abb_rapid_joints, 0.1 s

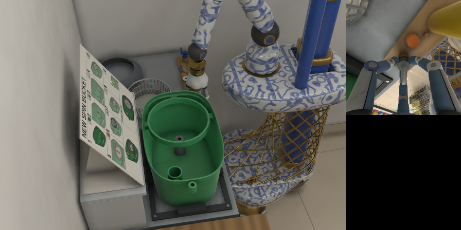R joints -2 22 14 139 -15 20 -161, 349 78 46, 0 0 -100, -99 -17 0, 24, tips 0 -19 147, 18 10 147, -18 10 147. Torso joints 529. Base. Camera 592 1432 1386, -7 -69 -72, -99 14 -4
MoveAbsJ [-2.3,21.6,13.8,139.3,-14.5,19.9,-160.7], vmax, fine, tool0;
g_MoveTo 24.0;
Set_thumb [0.0,-19.1,147.2];
Set_index [17.8,10.2,147.3];
Set_middle [-17.7,10.1,147.3];
Set_torso [528.7];
Set_base [0.0,0.0,0.0];

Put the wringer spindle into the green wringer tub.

MoveAbsJ [-2.4,21.6,13.8,139.3,-14.5,19.9,-160.6], vmax, fine, tool0;
g_MoveTo 7.2;
Set_thumb [0.0,-5.8,140.1];
Set_index [-0.2,-0.2,136.6];
Set_middle [0.3,0.1,136.6];
